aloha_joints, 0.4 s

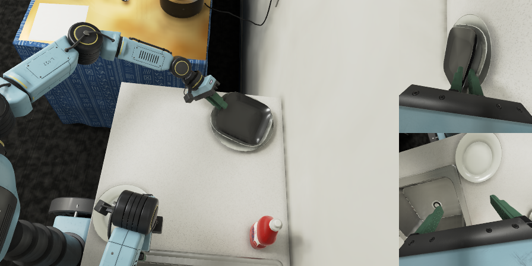R joints 99 10 -84 88 -81 98 -101, 421 18 1120, 0 0 -100, 0 100 0, 110. L joints 77 66 -98 66 141 -24 33, 612 494 965, 77 -29 -57, -54 18 -82, 14. Torso joints 327. Camera 505 -106 1924, 3 45 -89, 99 7 7
[1.338, 1.152, -1.706, 1.144, 2.467, -0.411, 0.577, 0.13, 1.732, 0.172, -1.459, 1.536, -1.416, 1.714, -1.758, 1.00, 0.327]

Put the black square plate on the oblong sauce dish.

[1.462, 1.140, -1.836, 1.143, 2.334, -0.480, 0.748, 0.13, 1.732, 0.172, -1.459, 1.537, -1.416, 1.714, -1.756, 1.00, 0.327]
